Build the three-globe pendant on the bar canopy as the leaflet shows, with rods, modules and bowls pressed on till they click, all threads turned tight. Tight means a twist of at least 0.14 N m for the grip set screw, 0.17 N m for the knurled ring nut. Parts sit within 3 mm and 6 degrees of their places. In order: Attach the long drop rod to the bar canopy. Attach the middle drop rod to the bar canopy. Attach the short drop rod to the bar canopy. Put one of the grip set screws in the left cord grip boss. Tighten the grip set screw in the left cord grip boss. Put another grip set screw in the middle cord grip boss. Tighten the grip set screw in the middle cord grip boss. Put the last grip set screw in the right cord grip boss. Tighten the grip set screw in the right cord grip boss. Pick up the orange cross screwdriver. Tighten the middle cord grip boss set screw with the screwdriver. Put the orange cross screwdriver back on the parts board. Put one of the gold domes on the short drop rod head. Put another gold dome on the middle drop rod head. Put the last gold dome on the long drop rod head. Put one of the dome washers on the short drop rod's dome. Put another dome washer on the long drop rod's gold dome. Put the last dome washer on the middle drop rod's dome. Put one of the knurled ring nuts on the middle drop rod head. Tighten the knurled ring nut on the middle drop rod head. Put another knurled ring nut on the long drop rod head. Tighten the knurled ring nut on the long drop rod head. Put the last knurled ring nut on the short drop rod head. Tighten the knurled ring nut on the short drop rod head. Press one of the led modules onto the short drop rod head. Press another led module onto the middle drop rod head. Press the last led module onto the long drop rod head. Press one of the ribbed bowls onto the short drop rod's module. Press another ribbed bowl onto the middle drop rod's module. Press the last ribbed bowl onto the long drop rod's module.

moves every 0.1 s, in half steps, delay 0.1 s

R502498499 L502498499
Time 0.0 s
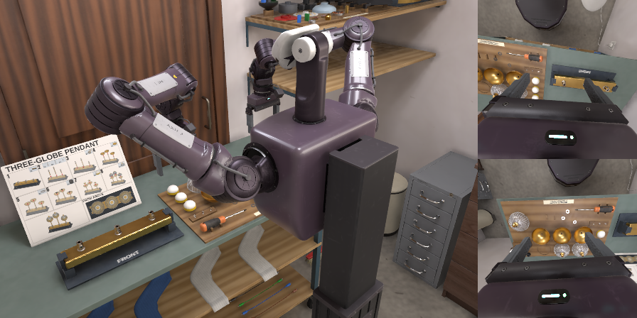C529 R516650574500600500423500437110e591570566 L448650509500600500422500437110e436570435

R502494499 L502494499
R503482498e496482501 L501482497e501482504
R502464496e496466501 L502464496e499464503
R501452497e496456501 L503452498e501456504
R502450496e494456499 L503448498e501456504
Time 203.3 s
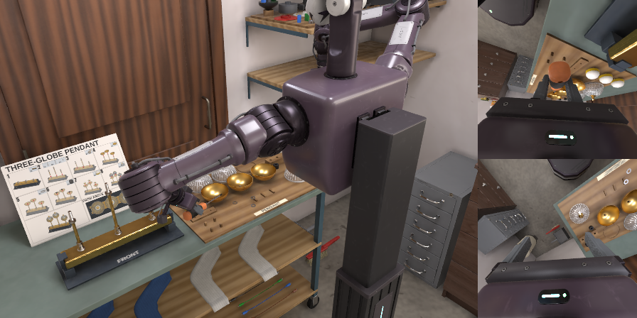C529 R580644617506600497401506487110e635556577 L454702522534581548415505552033e446613425

L434496417494454502500
L435496416497456502500
L437494415498458504500
L439494413499460503500
L440492412501460502500
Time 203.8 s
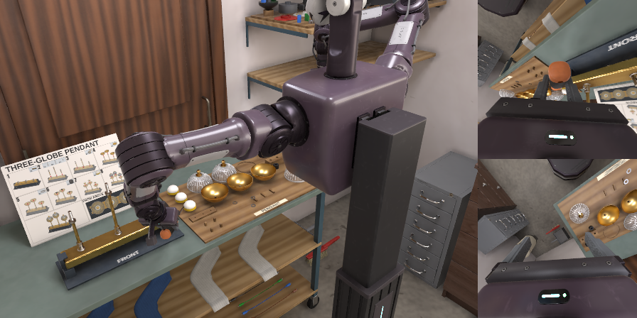C529 R580644617507600496401506487110e635555577 L435701498510583554401505511033e452590414

L439490411502460503500e523458485
L441490410502462503500e523466485
L442488411503464505500
L442486411506466506500
L442484411508466505500
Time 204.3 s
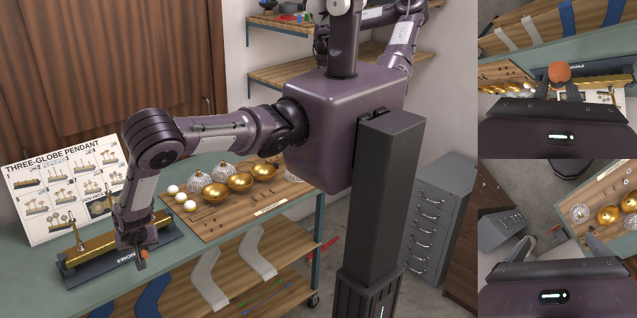C529 R580644617507600497401506487110e635555578 L418698473487582556403502474033e459577410

L442488411509466506500
L441494414512466507500
L440516427513468506500
L441540443512472504500
L455558475508482505500
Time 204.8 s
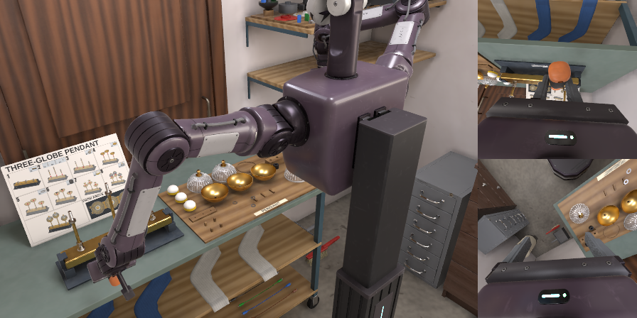C529 R580644617506600497401506487110e635555578 L401699451466575557416503445033e461578407

L471562502504492502500
L479542519501496502500
L485516521
L494502513
L501498504
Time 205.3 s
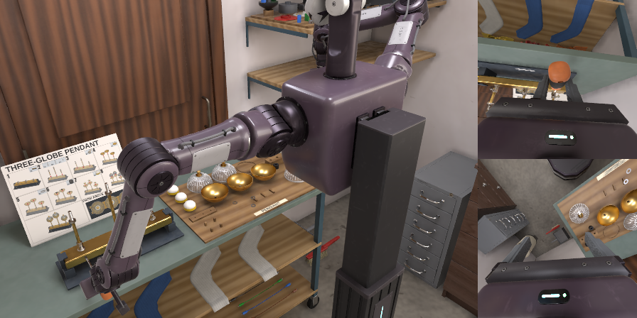C529 R580644617507600496401506487110e635555578 L393711452461573556420503440033e455592410

hold
hold
hold
hold
hold
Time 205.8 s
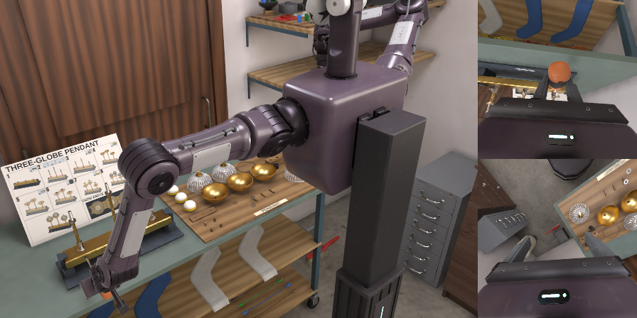C529 R580644617507600497401506487110e635555578 L393711452461573556420503440033e455592411

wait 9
L504496499
hold
hold
hold
hold
hold
L495492510499500503500
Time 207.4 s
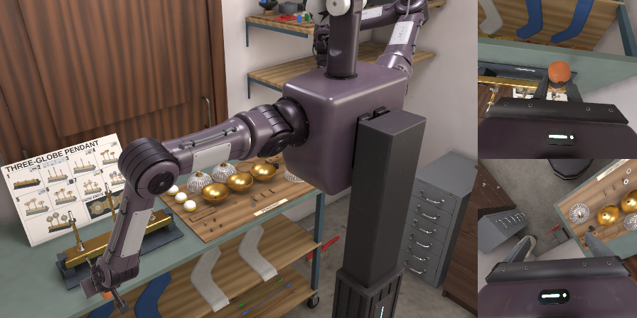C529 R580644617507600497401506487110e635555578 L393711452461573556420503440033e455592410

L487488520497502507500
L487490520497502507500
L490492518
L493494514
L493496512498500504500
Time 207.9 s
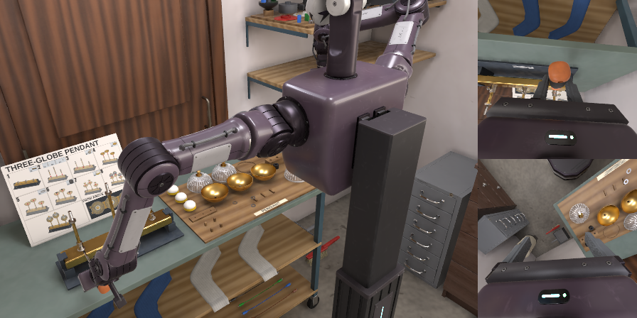C529 R580644617507600497401506487110e635555578 L390709457459572556419499441033e455592411

L497498507489500517500
L501498502479500530500
L501498502475500535500
L500498500475500535500
L502498499475500535500
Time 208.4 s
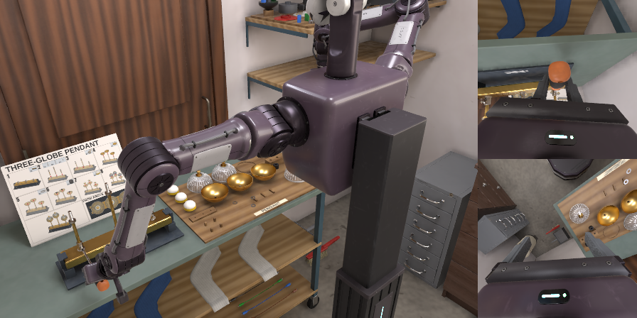C529 R580644617507600497401506487110e635555578 L389709458443569544423472443033e454592411

L502496499474500536500
L502496499474500536500
L502496499477502534500
L502496499485500521500
hold
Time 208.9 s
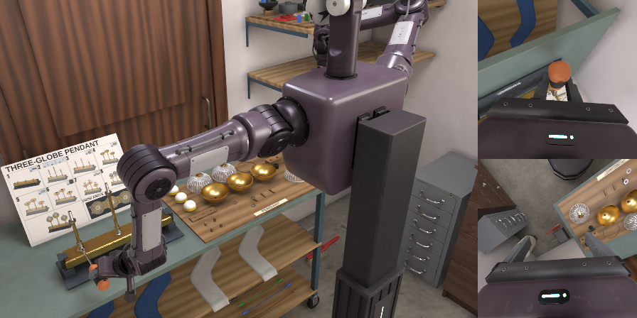C529 R580644617507600497401506487110e635555578 L389709458423557530436439452033e452597413

hold
L502496499496500505500
L502496499495500508500
hold
hold
L502496499494500506500
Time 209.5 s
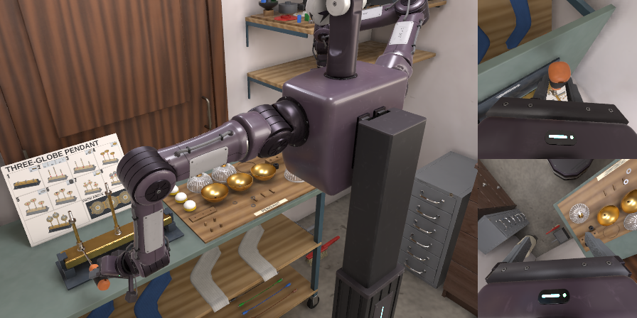C529 R580644617507600497401506487110e635555578 L389709458422556529438437453033e452598413

hold
L500498500492500510500
L498498501488500518500
L498496504488500518500
hold
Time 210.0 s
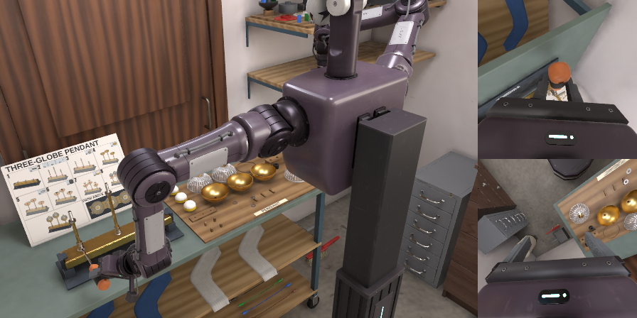C529 R580644617507600497401506487110e635555578 L388709458419553526442432456034e451601414

hold
hold
L505496497501500502500
L508498490506500494500
L508500490521502474500
L509500492534500454500
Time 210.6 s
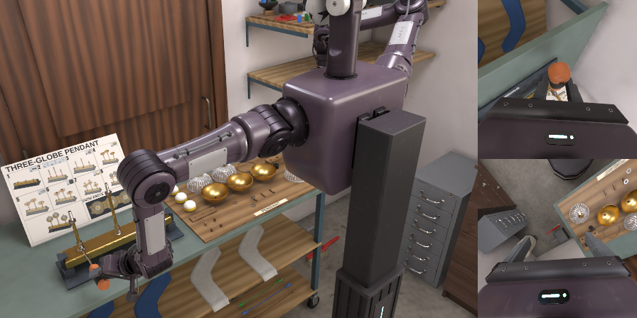C529 R580644617507600496401506487110e635555578 L388709458420553527441433456033e452599414

L508498497541500442500
L504498499543500438500
L503498501543500438500
L504496502545500437500
L504496502546500439500
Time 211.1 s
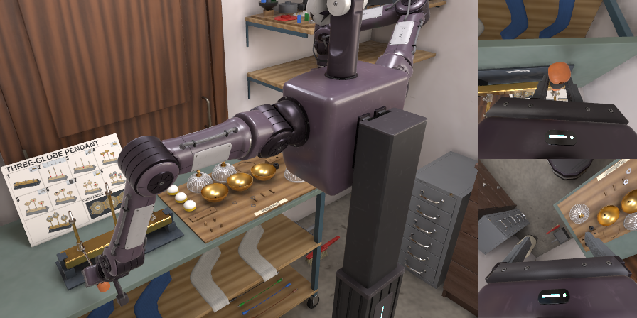C529 R580644617507600497401506487110e635555578 L390709457454572552420491441033e454591411

L504498502542500444500
L506498501530500459500
L506498501519500474500
L504496502514500481500
L504496502513500484500
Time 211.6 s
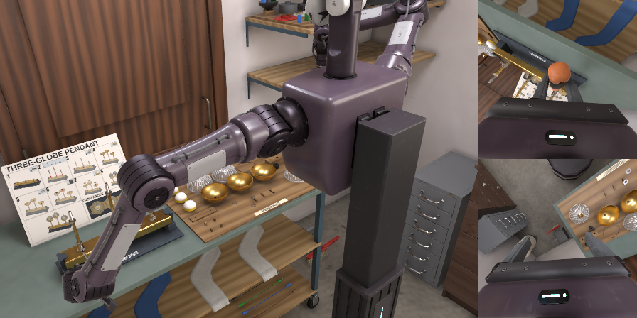C529 R580644617507600497401506487110e635555577 L390709457486565575428545447033e451604416

L504496502513500484500
L503496508515502483500
L503498505515502483500e531626522
L504498499512500482500
L507498496512498482500
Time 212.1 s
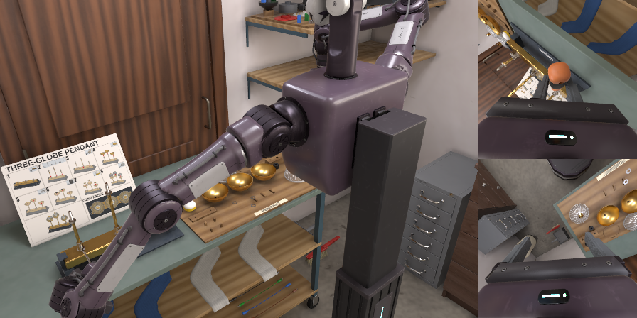C529 R580644617507600497401506487110e635555578 L390709458498555583438565455033e455631423

L505496497512498482500
L503496498512500482500
L500494500515500483500
L501494502513500484500
L500496507
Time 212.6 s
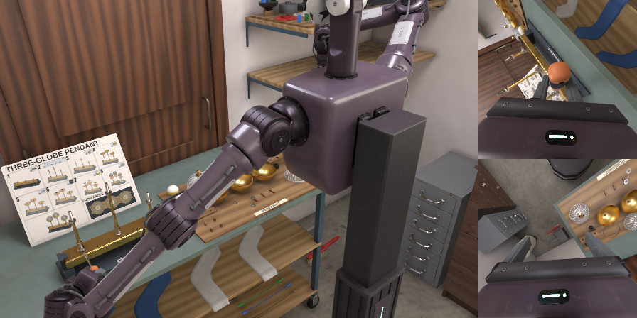C529 R580644617507600497401506487110e635555578 L390709457505545589450578463033e458639426

L497496509502500499500e493502512
L497496509502500499500e493496507
L497496507499498503500e494486487
L496498505489498517500e495456456
L496498505481498526500e488428446
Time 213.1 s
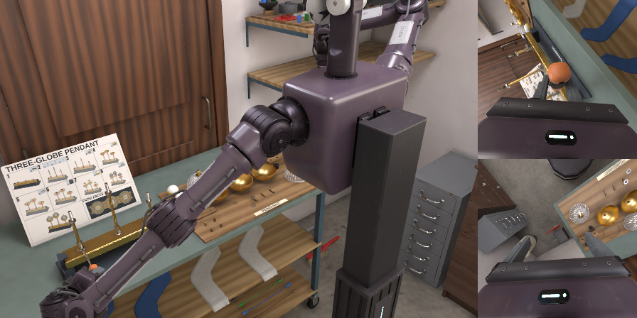C529 R580644617507600497401506487110e635555578 L389709459507543590453581465033e457638427

L497496507479498530500e479410457
L497498507480498532500
L496498505478500536500
L497496502479500533500
L497494502487500520500
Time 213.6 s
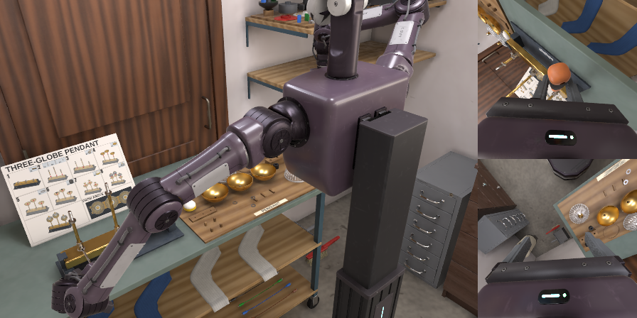C529 R580644617507600497401506487110e635555578 L389709459493560580434557451034e451610417

L497494502495500510500
hold
hold
hold
L498494504
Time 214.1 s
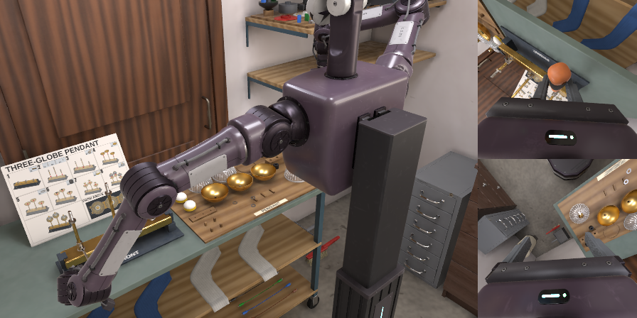C529 R580644617507600497401506487110e635555578 L389709459490563577431552449033e451608416

L498494504499498506500
L498494504494500513500
L498496504492500517500
L498496504493500512500
hold
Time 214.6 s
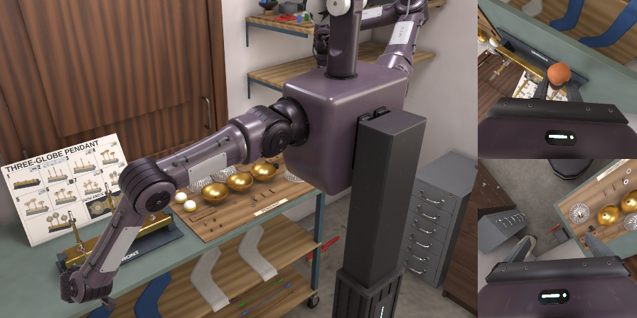C529 R580644617507600497401506487110e635555578 L389709459486564575429546447033e451605416

hold
L499496503494500513500
L499496503489500519500
L499496503491500515500
L499496503
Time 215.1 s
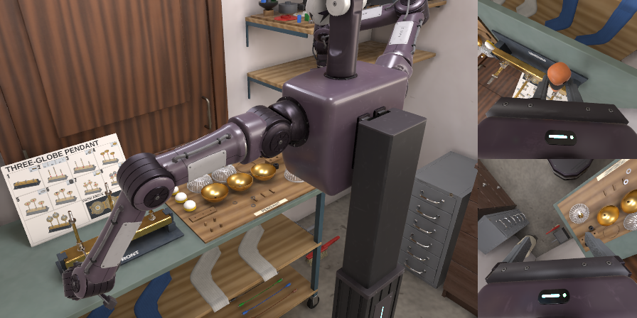C529 R580644617507600497401506487110e635555578 L389709459483567573426540446033e451602415

hold
hold
L500496500501500502500
L503496501503500498500
hold
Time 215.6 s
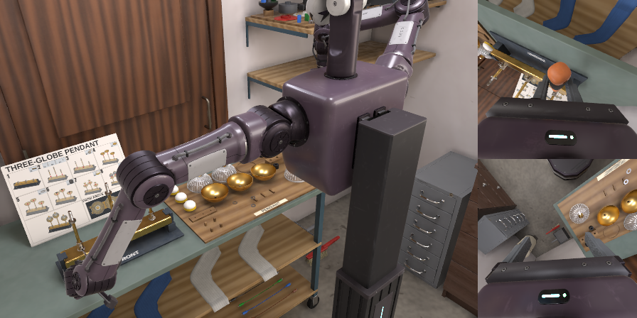C529 R580644617507600497401506487110e635555578 L389709459483567572426540446033e451602415

L503496501503500501500
hold
hold
L513494484
L528494470
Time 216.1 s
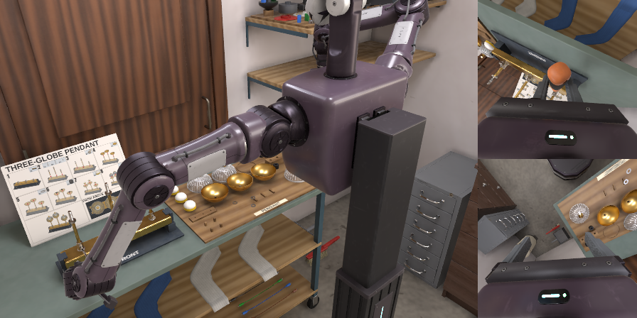C529 R580644617507600497401506487110e635555578 L389709459483566573427541446033e451602415

L554496465502500496500
L570496476508500490500
L584500500513500487500
L592502524515500483500
L591502541515500479500
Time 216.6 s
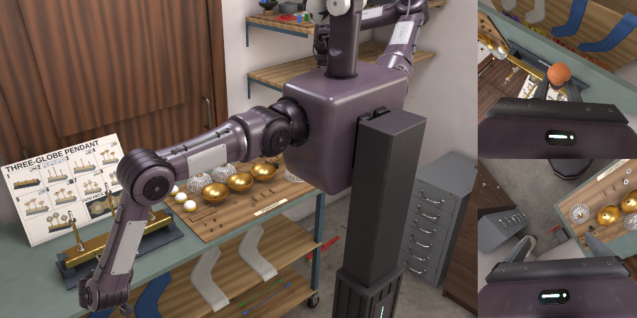C529 R580644617507600497401506487110e635555578 L404709454487563576429548448033e451599414

L582502552515502479500
L554502558511502483500
L526500557508500490500
L502498544504500495500
L491498527
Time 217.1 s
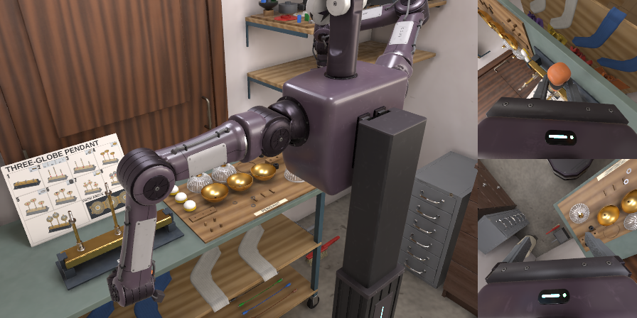C529 R580644617507600497401506487110e635555578 L421710469497555583439565455033e451600415

L492496513
hold
L502496499503500501500
hold
hold
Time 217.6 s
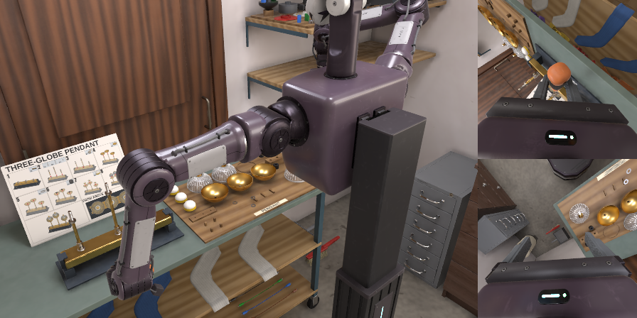C529 R580644617507600497401506487110e635555578 L419710472497555584439565455033e451600415

hold
hold
L503502501491500515500
L503504501480498532500
L503500498475498538500
L503498498473500539500
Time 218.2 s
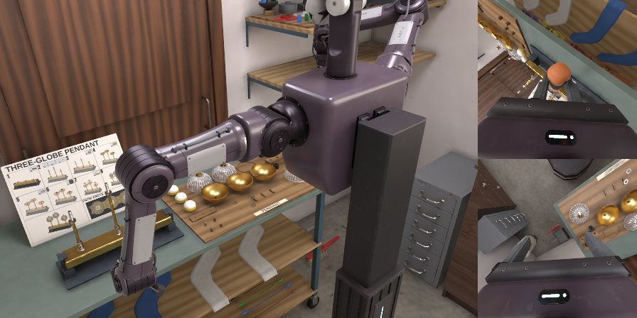C529 R580644617507600497401506487110e635555578 L419711472490560580432555450033e451596415

L501498497475500535500
L501498497478500529500
L501498497487500516500
hold
hold
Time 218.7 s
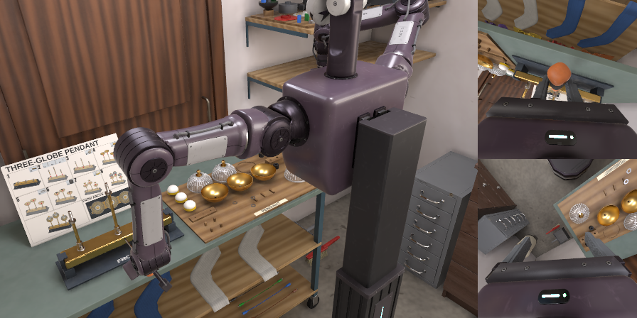C529 R580644617507600497401506487110e635555578 L419711471471570566421522442033e452588415

hold
hold
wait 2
L493494512501500504500
L484492520500500507500
L486494519499500506500
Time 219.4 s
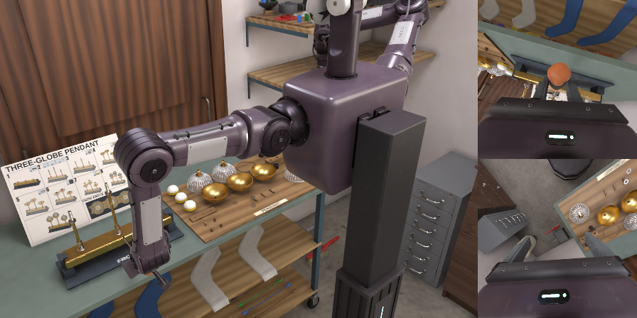C529 R580644617507600497401506487110e635555578 L417710473470569566421521442033e452589415

L489494517498500504500
L491496515
L493496512499500503500
L496498505491500515500
L497498502479500530500
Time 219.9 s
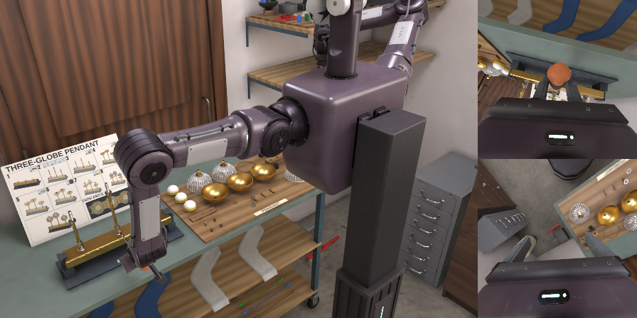C529 R580644617507600497401506487110e635555578 L414710477465570563420513441033e452589415

L498498501474500536500
L498498501475500538500
L498498501476500537500
L497496499475500535500
L497496499475502535500
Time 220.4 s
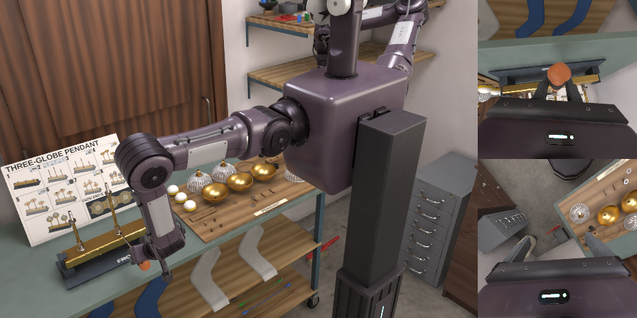C529 R580644617507600497401506487110e635555578 L414710477443568546422474442033e451592415

L498496501477502534500
L501496502485500521500
L501496502
hold
hold
L498498504497502509500
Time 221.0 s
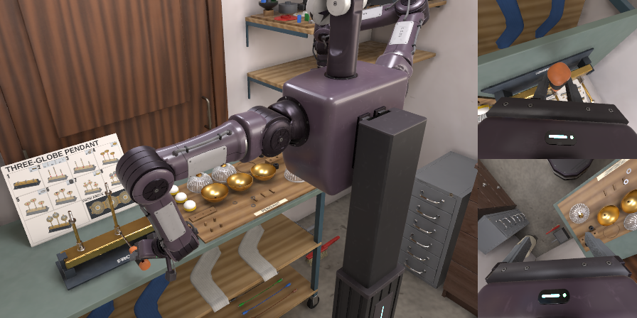C529 R580644617507600497401506487110e635555578 L414709477431562537429452448033e451599415

L498498504493502514500
L499496506497500509500
hold
hold
L496496505495502508500
